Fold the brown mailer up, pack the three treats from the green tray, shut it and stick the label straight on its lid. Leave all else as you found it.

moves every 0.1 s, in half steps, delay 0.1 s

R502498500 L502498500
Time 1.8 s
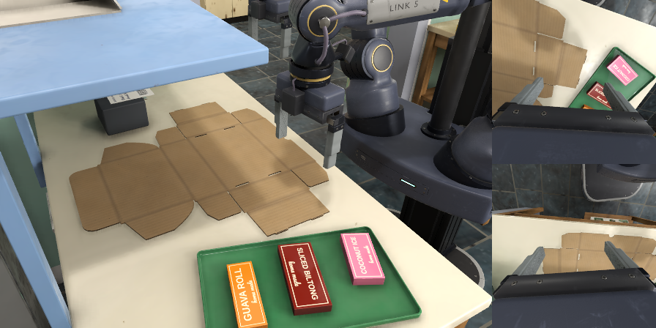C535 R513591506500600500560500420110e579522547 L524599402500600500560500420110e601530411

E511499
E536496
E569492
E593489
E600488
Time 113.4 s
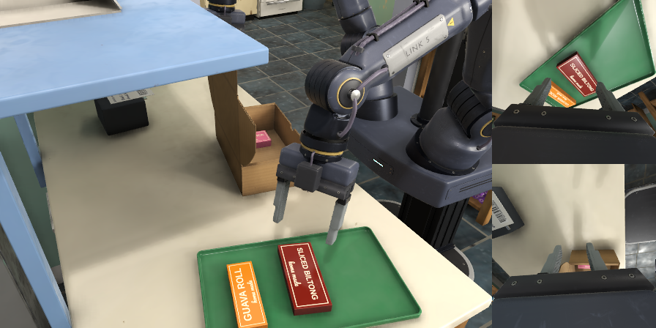C535 R481598500490599488596513526044e550525553 L521618369487596476588500452082e594529415

L499528445498424499500
L499524450498430499500
L500516466497454501500
L502506488499482502500
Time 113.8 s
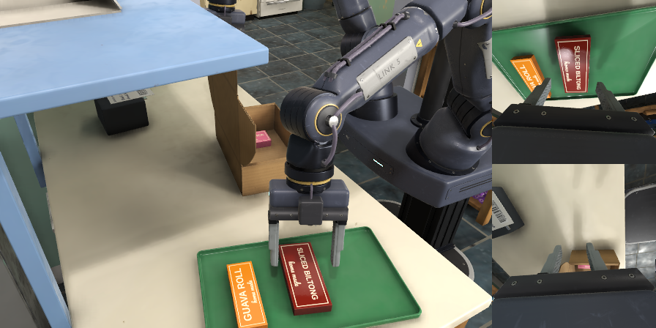C535 R481598500490599488596513526044e550525553 L521624358501596472600500503082e580537414

hold
hold
hold
L502498501500500500500
L502506501500500500490
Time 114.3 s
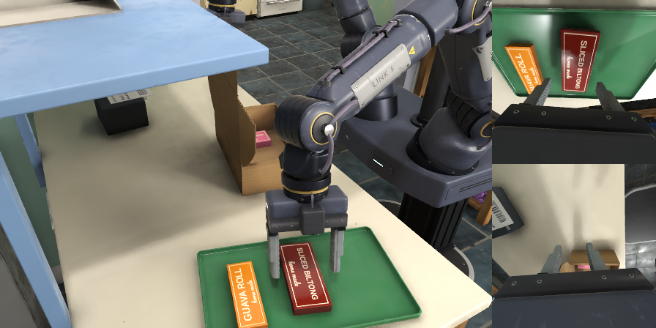C535 R481598500490599488596513526044e550525553 L521625356503596472599500511082e579538414

L504524497
L505538496
L505544496
L504534497
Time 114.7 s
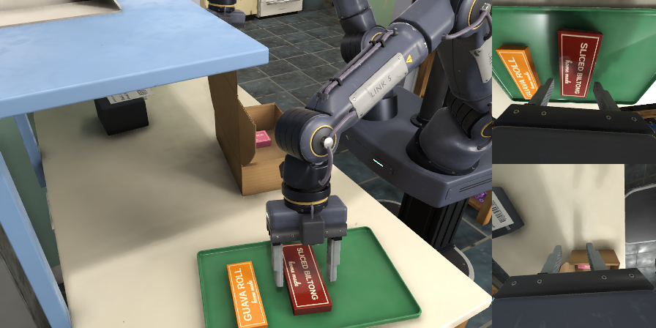C535 R481598500490599488596513526044e550525553 L521630355503596472599500511072e577540413

hold
hold
hold
L502498501500500500478
hold
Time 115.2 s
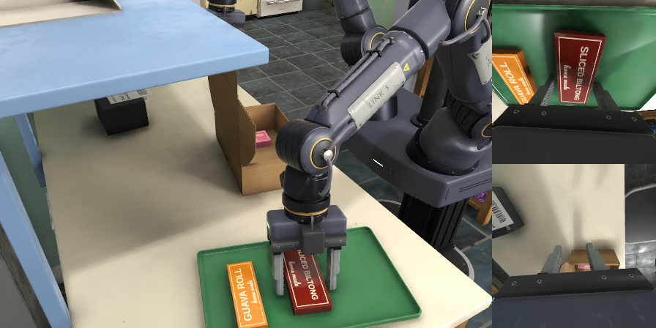C535 R481598500490599488596513526044e550525553 L521634355503596472599500511072e576541412

hold
hold
hold
hold
hold
L502498501500500500490
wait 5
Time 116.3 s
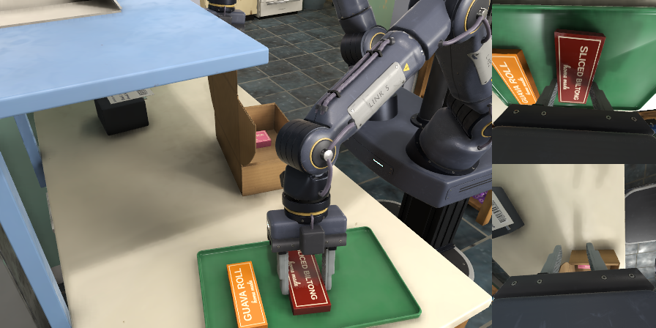C535 R481598500490599488596513526044e550525553 L521634355503596472599500511056e576541412

hold
hold
hold
L501498503
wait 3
L505470512
L509442523500504500500
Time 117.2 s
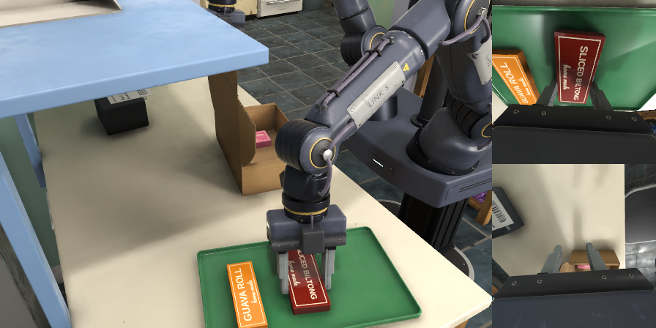C535 R481598500490599488596513526044e550525553 L521634355503596472599500511056e576541412

L507438531499528502500
L504456536500556500500
L502466544500572500500
L500466552500576500500
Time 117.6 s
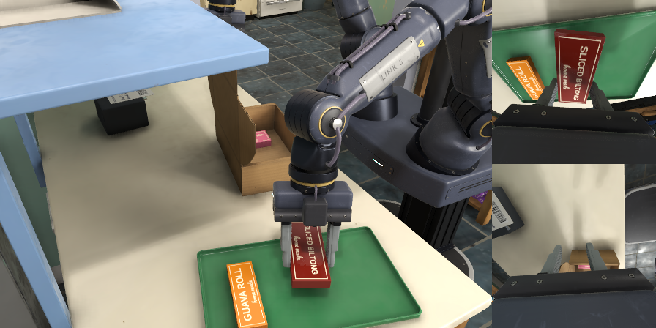C535 R481598501490599488596513526044e550525553 L522624361498596472600500493056e584534415

L501466559500576500500
L501466559500576500500
L501466562500578500500
L501468562501576498500
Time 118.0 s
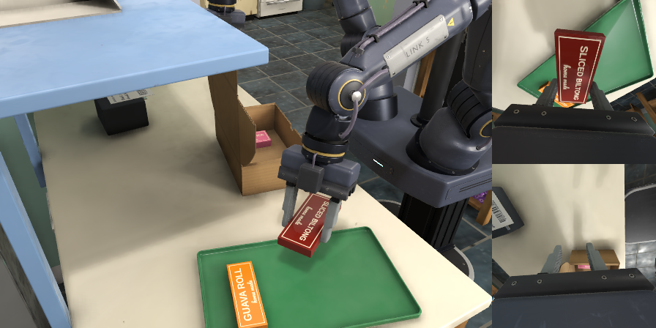C535 R481598501490599488596513526044e550525553 L522617372484596477582500442056e597528415

L500470561501574498500
L497474566502572501500
L490476583502554501500
L482480603500532500500
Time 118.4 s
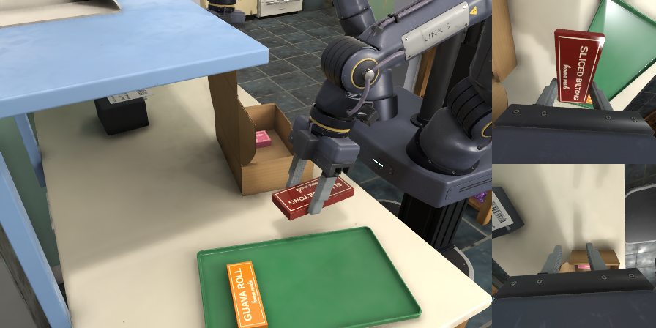C535 R481598500490599488596513526044e550525553 L522611385474596489541500409056e606526414

L472486618
L466494625500504500500
L464498630
L463498627
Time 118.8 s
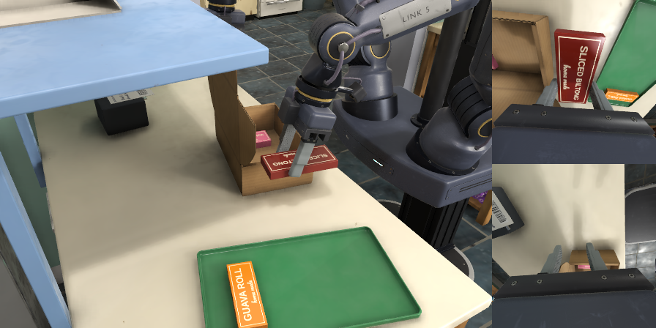C535 R481598501490599488596513526044e550525553 L516609407473596492527500404056e605524418

L462498629
L460502624
L451520614
L446534598
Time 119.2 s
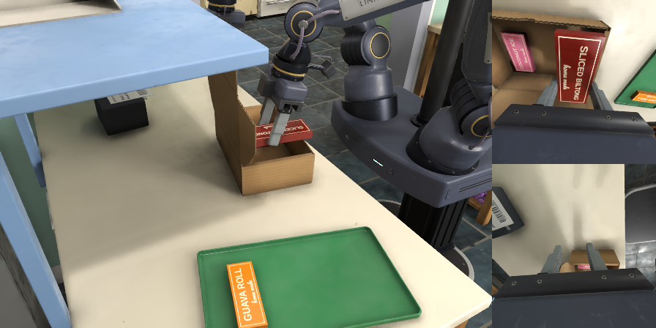C535 R481598501490599488596513526044e550525553 L508609433473596492527500404056e596524426

L464528560
L485510524
hold
hold
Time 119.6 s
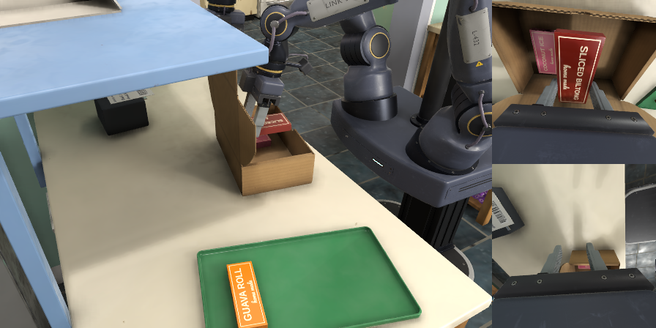C535 R481598501490599488596513526044e550525553 L500614447473596492527500404056e586527433

hold
L503498499
L504498497
hold
hold
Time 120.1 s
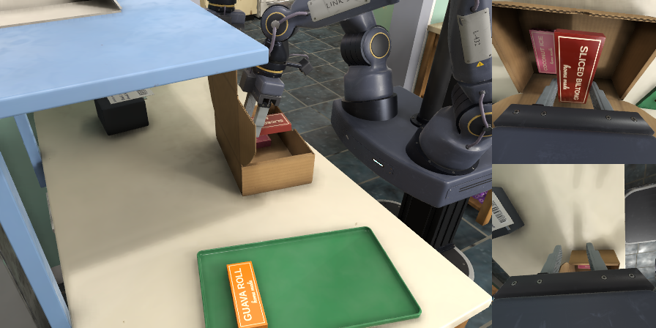C535 R481598501490599488596513526044e550525553 L500614447473596493527500404056e586527433

hold
L501538498
L500576500
L499582497
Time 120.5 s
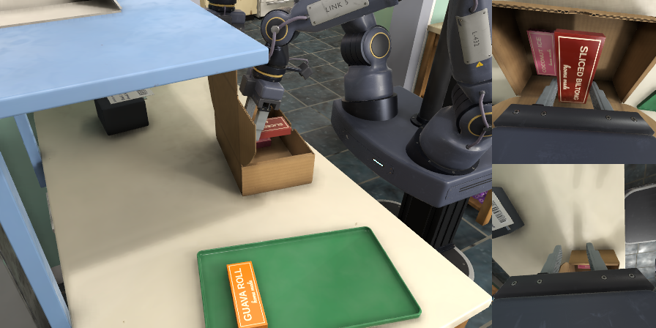C535 R481598501490599488596513526044e550525553 L500619446473596493527500404056e585527433

L498558499
L499544497
L501540498500500500510
L500526500500500500509
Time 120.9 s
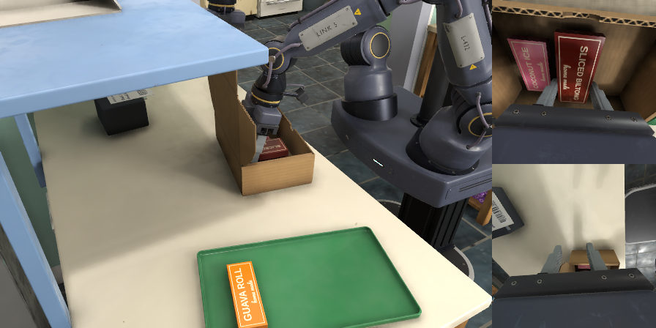C535 R481598501490599488596513526044e550525553 L500631446473596493527500404056e579531434

L502508501
hold
hold
hold
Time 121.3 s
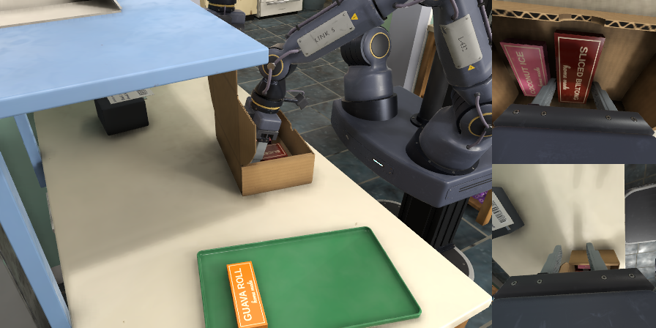C535 R481598501490599488596513526044e550525553 L500634446473596493527500404065e577532435

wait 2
L524468506
L545434510
L549404505
L540396489
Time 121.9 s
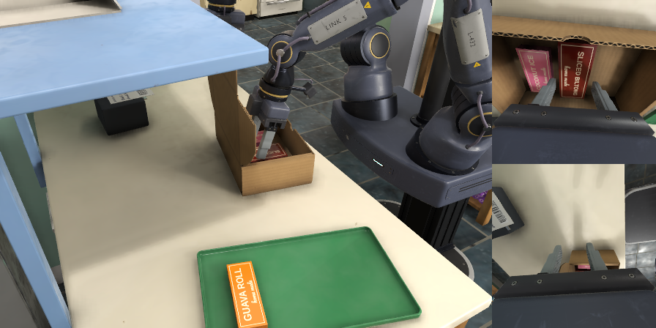C535 R481598501490599488596513526044e550525553 L505625447473596493527500404065e583528434

L533408450
L531436410
L531468381
L532488374
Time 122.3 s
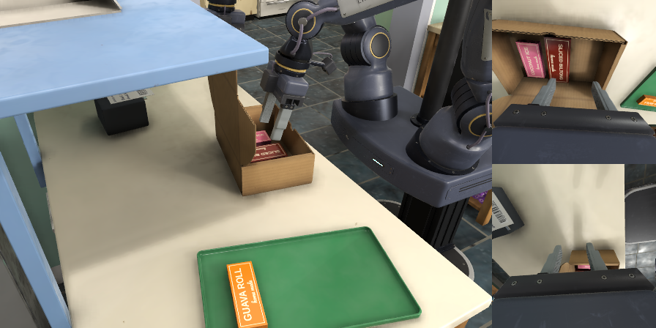C535 R481598501490599488596513526044e550525553 L511609435473596493527500404065e598523428

L532498370
L531500372
L529500371
L529502371500498500500
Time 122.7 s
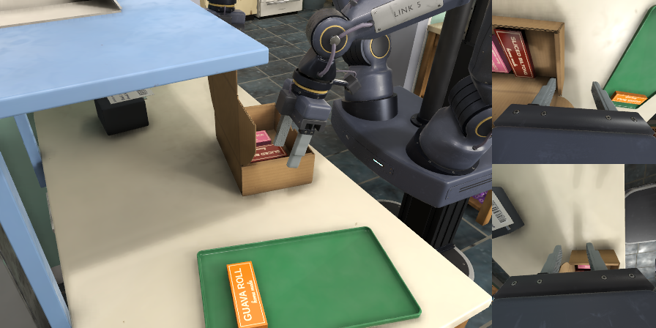C535 R481598501490599488596513526044e550525553 L518609409473596493527501404065e605523420

L518510380500486500500
L503520391498472499500
L486534411498452499500
L475540428498434499500
